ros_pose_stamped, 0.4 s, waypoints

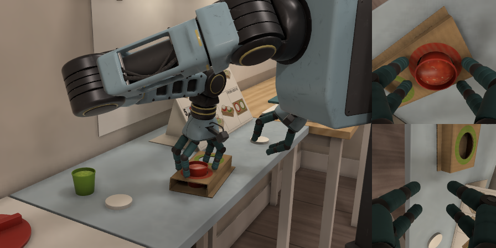R 352 -28 943, 47 41 -78, 59 51 62, 34, tips 18 -25 131, 19 25 131, -19 26 131, -19 -25 131. L 350 176 914, 15 1 -99, -13 99 -1, 68, tips 19 43 131, 19 -41 131, -19 -40 131, -19 41 131. Base. Camera -490 626 1307, 86 -43 -29, -45 -90 0
right_pose: {position: {x: 0.3522, y: -0.0284, z: 0.9434}, orientation: {x: 0.393, y: 0.859, z: 0.299, w: 0.135}}
right_gripper: {position: 0.0341}
right_thumb: {thumb_x: 0.0183, thumb_y: -0.0253, thumb_z: 0.1311}
right_index: {index_x: 0.0186, index_y: 0.0250, index_z: 0.1312}
right_middle: {middle_x: -0.0186, middle_y: 0.0256, middle_z: 0.1314}
right_ring: {ring_x: -0.0186, ring_y: -0.0252, ring_z: 0.1315}
left_pose: {position: {x: 0.3497, y: 0.1756, z: 0.9142}, orientation: {x: -0.064, y: 0.995, z: 0.002, w: 0.076}}
left_gripper: {position: 0.0677}
left_thumb: {thumb_x: 0.0189, thumb_y: 0.0433, thumb_z: 0.1307}
left_index: {index_x: 0.0186, index_y: -0.0406, index_z: 0.1310}
left_middle: {middle_x: -0.0186, middle_y: -0.0398, middle_z: 0.1308}
left_ring: {ring_x: -0.0186, ring_y: 0.0413, ring_z: 0.1311}
base: {forward: 0.0000, left: 0.0000, turn_left: 0.000}

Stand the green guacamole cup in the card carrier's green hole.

right_pose: {position: {x: 0.3523, y: -0.0285, z: 0.9434}, orientation: {x: 0.393, y: 0.859, z: 0.299, w: 0.134}}
right_gripper: {position: 0.0342}
right_thumb: {thumb_x: 0.0182, thumb_y: -0.0254, thumb_z: 0.1310}
right_index: {index_x: 0.0186, index_y: 0.0242, index_z: 0.1309}
right_middle: {middle_x: -0.0186, middle_y: 0.0257, middle_z: 0.1313}
right_ring: {ring_x: -0.0186, ring_y: -0.0253, ring_z: 0.1314}
left_pose: {position: {x: 0.3486, y: 0.1758, z: 0.9237}, orientation: {x: -0.064, y: 0.995, z: 0.002, w: 0.076}}
left_gripper: {position: 0.0765}
left_thumb: {thumb_x: 0.0189, thumb_y: 0.0464, thumb_z: 0.1306}
left_index: {index_x: 0.0186, index_y: -0.0464, index_z: 0.1310}
left_middle: {middle_x: -0.0186, middle_y: -0.0461, middle_z: 0.1308}
left_ring: {ring_x: -0.0186, ring_y: 0.0457, ring_z: 0.1311}
base: {forward: -0.0001, left: 0.0001, turn_left: 0.000}
